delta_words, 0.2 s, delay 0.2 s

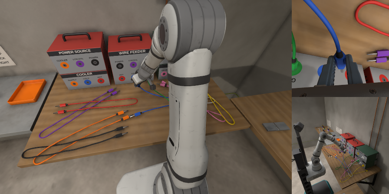R -50 535 612, -31 87 39, -78 0 -62, 18. Base. Head -15 47. Camera 624, 0 73 69, 100 0 0

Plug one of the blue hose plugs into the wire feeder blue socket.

R left 13 down 12 away 23 cw 17 close 18 B500500500
